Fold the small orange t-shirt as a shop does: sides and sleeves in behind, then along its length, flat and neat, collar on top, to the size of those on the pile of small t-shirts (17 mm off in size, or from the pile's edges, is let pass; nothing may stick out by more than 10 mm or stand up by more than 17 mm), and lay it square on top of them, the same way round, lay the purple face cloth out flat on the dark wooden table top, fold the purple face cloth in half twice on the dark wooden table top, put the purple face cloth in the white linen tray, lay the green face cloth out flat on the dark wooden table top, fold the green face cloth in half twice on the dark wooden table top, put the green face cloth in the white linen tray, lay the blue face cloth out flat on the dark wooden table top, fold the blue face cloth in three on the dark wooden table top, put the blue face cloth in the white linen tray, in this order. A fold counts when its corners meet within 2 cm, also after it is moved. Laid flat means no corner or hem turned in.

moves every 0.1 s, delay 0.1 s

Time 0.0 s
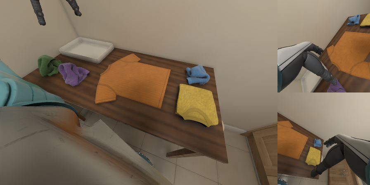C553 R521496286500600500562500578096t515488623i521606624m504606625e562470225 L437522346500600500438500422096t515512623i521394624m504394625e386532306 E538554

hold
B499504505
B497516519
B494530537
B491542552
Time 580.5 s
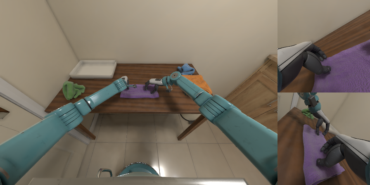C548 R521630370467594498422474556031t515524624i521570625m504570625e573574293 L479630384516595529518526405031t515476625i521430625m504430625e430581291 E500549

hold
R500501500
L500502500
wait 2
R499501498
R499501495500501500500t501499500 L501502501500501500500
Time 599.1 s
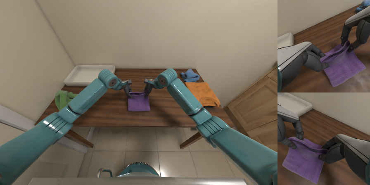C548 R512617349464590477501525597001t515538624i522554624m505555624e573591280 L487617347536590476499475403003t515463624i522445625m505445624e419587283 E500549

R499509510487500500500 L499509509486499500500
R499510510487500499500i498490496 L499511509486499500500
R499511510487500499500 L499512509487500500500
R500512509487500500500 L499512509488500500500
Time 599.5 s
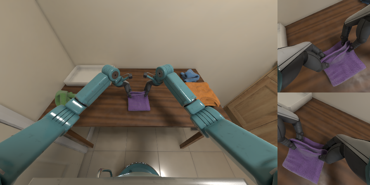C548 R512621353464583458501546589001t515538624i521554624m505555624e565583288 L487621350535583457499454411003t515464624i522446625m505445624e428581290 E500549

R500511507489500500500 L499510507490500500500
R500508506493500500500 L499508505493500500500
R500504503497500500500 L499504502496500500500
hold
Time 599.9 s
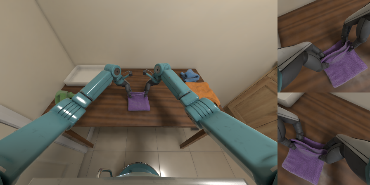C548 R512624354464577448500556583001t514538624i521554624m505555624e559577293 L487624352536577447499444417003t515464624i522446625m505445624e433577293 E500549

L500500500
hold
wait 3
L500500499
hold
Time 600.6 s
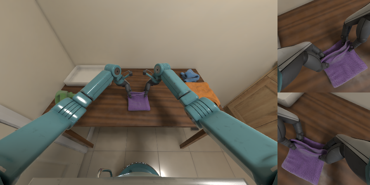C548 R512624354464578448500556583001t514538624i521554624m505555624e560577292 L487624352536577448499444417003t515464624i522446625m505445624e433578293 E500549

hold
hold
R500501501499500500500 L500501501
R501502503 L500502502
R501503505499500500500 L500503504499500500500
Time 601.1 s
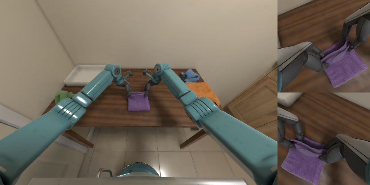C548 R512624355464577448500556583001t514538624i521554624m505555624e559577293 L487624352536577447499444417003t515464624i522446625m505445624e433578293 E500549

R501503505 L501503505
R502503506499500500500 L501504505499500500500
R502504506498500500500 L501504505499500500500
R502504507 L501504505498500500500
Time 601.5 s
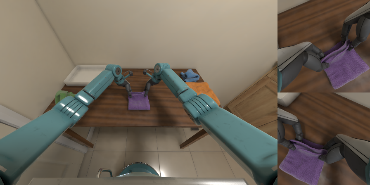C548 R513626357463576446500558582001t514538624i521554624m505555624e556573295 L487626354535576446499443418003t515464624i522446625m505445624e437575295 E500549

R501504506499501499500 L500503505
R501503505 L500503504
R501502503499500500500 L500502503
R501501502
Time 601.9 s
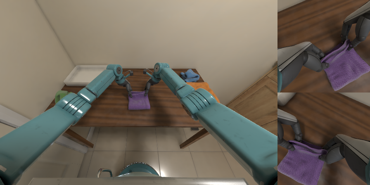C548 R513627359463575445501559581001t514538624i521554624m505555624e553568297 L488627356536576445499442419003t515464624i522446625m505445624e439573296 E500549

hold
hold
hold
R501499499t503517494i499491497 L500499499499500500500t502483494i498511496
R501498497501500499500t502509497i500497499m500500499 L500498498t501491497i499504498m500501500
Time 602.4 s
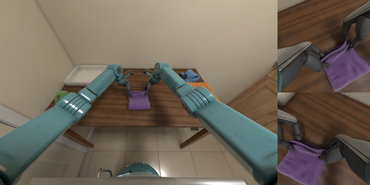C548 R513627359463575445501559581002t514538624i521554625m505555624e553568297 L488627356535576445499441419004t515464624i521445625m505445624e439573296 E500549

R500497496502500499500t501496500i500506501m500507501 L500497496500500500500t501503500i500494500m499493501
R500497496502500500500t501497500i500505500m499504501 L499498495502500500500t501502500i500495500m499495501
R500497496503500500500t500491500i500510500m499509501e513510495 L499497496503500500500t500508500i500490500m500491500
R500497497504500500500t500495500i500504500m500503500e514511494 L500497497504500500500t500505500i500495500m500497500
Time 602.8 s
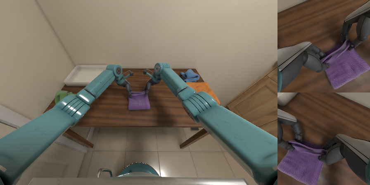C548 R513626358464577448502556583012t515534624i521561625m504561625e557573295 L487626354535577447499443418014t515467624i521438625m504439625e437576295 E500549

R500498499506500501500t500493500i500507500m500507500 L501498499506500500500t500508500i500493500m500493500
R499498501507500501500t500497500i500502500m500502500 L500498502507500500500t500503500i500498500m500497500
R500499504508500500500t500493500i500507500m500507500 L500498504508500500500t500507500i500494500m500493500
R500499505509499500500t500490500i500509500m500509500 L500499506509500500500t500509500i500492500m500491500
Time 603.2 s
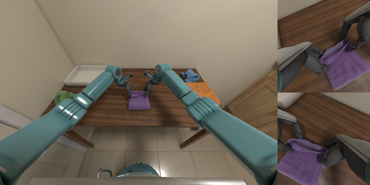C548 R513625358464582456501548588025t515527624i521567625m504567625e562578292 L487625355535582454500451413027t515474624i521432625m504432625e433579292 E500549

R500500507509500500500 L500501507509500500500
R500501509509500500500 L500501508510500500500m500496500
R499501509510500500500m500502500 L500500509511500500500
R500500509512500500500 L500500509511500500500
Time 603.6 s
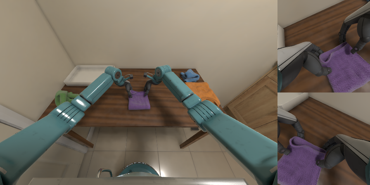C548 R513626362464588467501535594041t515519624i521575625m504575625e564580290 L487626359535588467500465406042t515482624i521425625m504425625e430581290 E500549

R500497508512500500500 L501498508512500500500
R500495508512500500500 L500495508512500500500
R500488506512500501500 L500489505512500500500
R500483503512500501500 L500482503512500500500e487502495
